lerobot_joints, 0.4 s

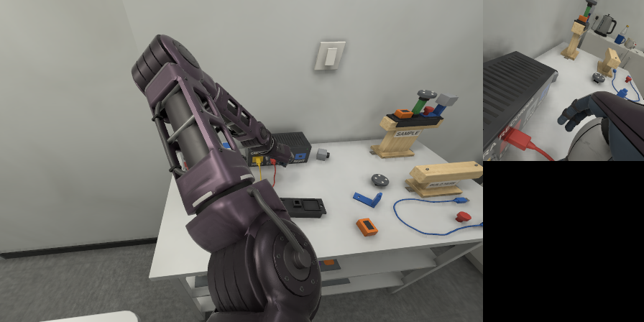R joints 124 36 111 114 30 0 -106, 80 -609 83, 9 -32 -94, -95 -32 2, 47, tips 13 10 105, 20 69 105, 5 69 105, -8 34 55, -18 33 50. Torso joints 578. Base. Head -75 41. Camera 72 -85 528, 19 -73 -66, -97 -26 0
{"j1.pos": 124.5, "j2.pos": 36.1, "j3.pos": 110.8, "j4.pos": 113.9, "j5.pos": 30.2, "j6.pos": -0.1, "j7.pos": -105.5, "grip.pos": 58, "thumb_x.pos": 12.6, "thumb_y.pos": 9.8, "thumb_z.pos": 104.6, "index_x.pos": 19.9, "index_y.pos": 68.9, "index_z.pos": 105.2, "middle_x.pos": 4.7, "middle_y.pos": 69.0, "middle_z.pos": 105.1, "ring_x.pos": -8.0, "ring_y.pos": 33.8, "ring_z.pos": 55.0, "little_x.pos": -17.8, "little_y.pos": 32.7, "little_z.pos": 49.7, "t1.pos": 578.4, "forward.pos": 0.0, "left.pos": 0.0, "turn_left.pos": 0.0, "pan.pos": -75.1, "tilt.pos": 41.1}

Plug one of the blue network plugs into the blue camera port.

{"j1.pos": 124.6, "j2.pos": 35.8, "j3.pos": 110.4, "j4.pos": 114.2, "j5.pos": 30.5, "j6.pos": 0.6, "j7.pos": -105.2, "grip.pos": 60, "thumb_x.pos": 12.7, "thumb_y.pos": 7.9, "thumb_z.pos": 104.6, "index_x.pos": 19.9, "index_y.pos": 70.9, "index_z.pos": 105.2, "middle_x.pos": 5.2, "middle_y.pos": 71.1, "middle_z.pos": 105.1, "ring_x.pos": -8.0, "ring_y.pos": 33.7, "ring_z.pos": 55.1, "little_x.pos": -17.2, "little_y.pos": 32.7, "little_z.pos": 49.5, "t1.pos": 578.4, "forward.pos": 0.0, "left.pos": 0.0, "turn_left.pos": 0.0, "pan.pos": -75.0, "tilt.pos": 41.1}
